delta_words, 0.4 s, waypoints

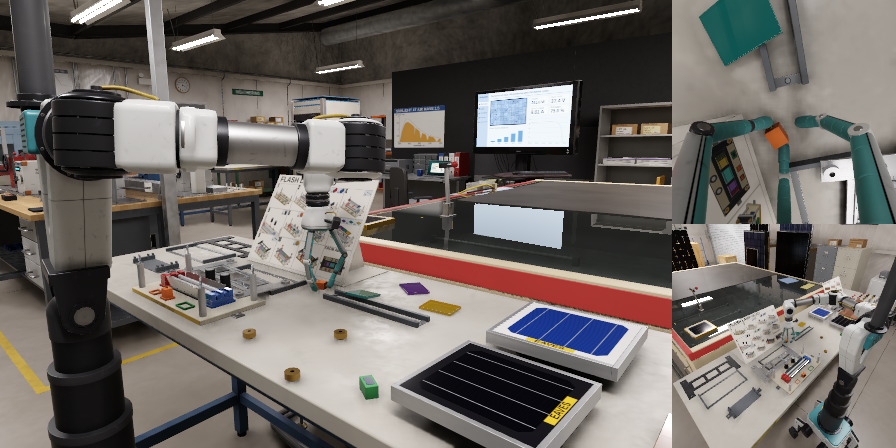R -48 360 1125, 0 100 0, -100 0 -7, 34, tips 0 -24 199, 20 11 199, -20 12 199. Base. Camera 374, 0 18 98, 100 2 0

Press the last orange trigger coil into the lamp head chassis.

R right 0 close 3t500499500i498499500m502499500 B500500500
